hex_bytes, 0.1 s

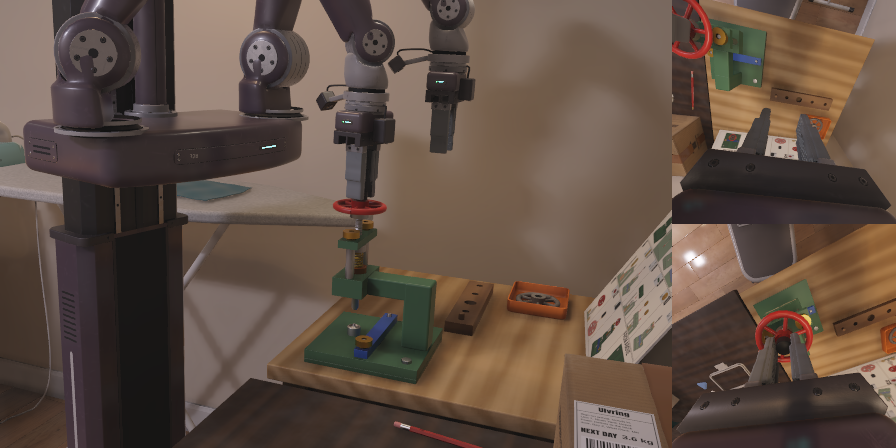R 47 205 1060, -1 100 -1, 57 1 82, 21. L 188 145 1190, 0 100 0, 35 0 94, 38. Base. Camera 469, 1 24 97, 100 -4 0

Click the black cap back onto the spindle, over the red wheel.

80380081A800800800FFF800800800800800800985800800800
